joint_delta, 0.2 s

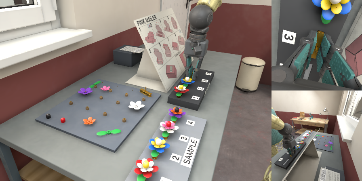R joints 160 38 5 139 -66 -42 -21, 482 -309 44, 0 0 -100, 95 -33 0, 12. Torso joints 525. Base. Camera 594 529 404, 13 -87 -48, -99 -16 1

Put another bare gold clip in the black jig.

R500500500500500500500514 B500500500
